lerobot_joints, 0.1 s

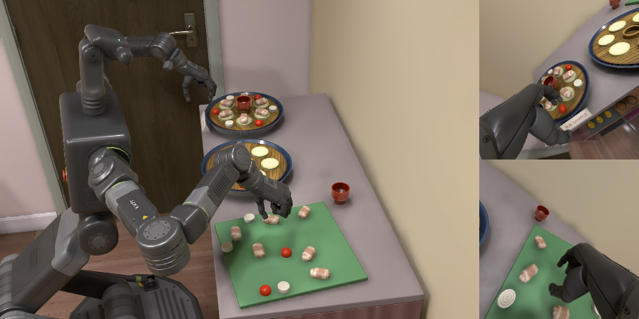R joints 130 79 -113 128 -114 77 -113, 441 -345 82, 0 0 -100, 96 -27 -1, 23, tips 15 20 124, 15 74 125, 6 43 74, -10 41 65, -22 39 60. L joints 125 84 -97 132 84 -72 35, 401 295 118, 0 0 -100, -97 26 0, 62, tips 15 -8 124, 24 -85 126, 6 -86 126, -10 -40 66, -22 -39 60. Torso joints 199. Base. Camera 54 -1394 1063, 22 78 -58, 95 -31 -5
{"right_j1.pos": 130.2, "right_j2.pos": 79.4, "right_j3.pos": -113.1, "right_j4.pos": 128.2, "right_j5.pos": -113.6, "right_j6.pos": 77.4, "right_j7.pos": -113.3, "right_grip.pos": 24, "right_thumb_x.pos": 14.5, "right_thumb_y.pos": 20.3, "right_thumb_z.pos": 123.9, "right_index_x.pos": 15.1, "right_index_y.pos": 73.7, "right_index_z.pos": 125.1, "right_middle_x.pos": 6.4, "right_middle_y.pos": 43.3, "right_middle_z.pos": 74.0, "right_ring_x.pos": -9.7, "right_ring_y.pos": 40.7, "right_ring_z.pos": 65.5, "right_little_x.pos": -21.7, "right_little_y.pos": 39.2, "right_little_z.pos": 59.7, "left_j1.pos": 124.8, "left_j2.pos": 84.3, "left_j3.pos": -97.4, "left_j4.pos": 132.1, "left_j5.pos": 84.5, "left_j6.pos": -71.8, "left_j7.pos": 35.5, "left_grip.pos": 65, "left_thumb_x.pos": 15.2, "left_thumb_y.pos": -8.1, "left_thumb_z.pos": 124.4, "left_index_x.pos": 24.1, "left_index_y.pos": -85.0, "left_index_z.pos": 125.5, "left_middle_x.pos": 6.3, "left_middle_y.pos": -85.5, "left_middle_z.pos": 125.6, "left_ring_x.pos": -9.7, "left_ring_y.pos": -40.0, "left_ring_z.pos": 65.7, "left_little_x.pos": -21.6, "left_little_y.pos": -38.8, "left_little_z.pos": 59.5, "t1.pos": 199.4, "forward.pos": 0.0, "left.pos": 0.0, "turn_left.pos": 0.0}

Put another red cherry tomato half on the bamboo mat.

{"right_j1.pos": 129.4, "right_j2.pos": 86.8, "right_j3.pos": -112.0, "right_j4.pos": 123.7, "right_j5.pos": -112.2, "right_j6.pos": 73.9, "right_j7.pos": -126.4, "right_grip.pos": 24, "right_thumb_x.pos": 14.7, "right_thumb_y.pos": 20.8, "right_thumb_z.pos": 124.4, "right_index_x.pos": 15.0, "right_index_y.pos": 73.0, "right_index_z.pos": 125.3, "right_middle_x.pos": 6.4, "right_middle_y.pos": 43.4, "right_middle_z.pos": 74.2, "right_ring_x.pos": -9.8, "right_ring_y.pos": 40.8, "right_ring_z.pos": 65.0, "right_little_x.pos": -21.4, "right_little_y.pos": 39.2, "right_little_z.pos": 59.4, "left_j1.pos": 124.8, "left_j2.pos": 84.3, "left_j3.pos": -97.4, "left_j4.pos": 132.1, "left_j5.pos": 84.4, "left_j6.pos": -71.8, "left_j7.pos": 35.5, "left_grip.pos": 65, "left_thumb_x.pos": 15.4, "left_thumb_y.pos": -7.3, "left_thumb_z.pos": 124.4, "left_index_x.pos": 24.0, "left_index_y.pos": -85.2, "left_index_z.pos": 125.5, "left_middle_x.pos": 6.3, "left_middle_y.pos": -85.7, "left_middle_z.pos": 125.6, "left_ring_x.pos": -9.7, "left_ring_y.pos": -40.1, "left_ring_z.pos": 65.8, "left_little_x.pos": -21.1, "left_little_y.pos": -39.1, "left_little_z.pos": 59.6, "t1.pos": 199.4, "forward.pos": 0.0, "left.pos": 0.0, "turn_left.pos": 0.0}
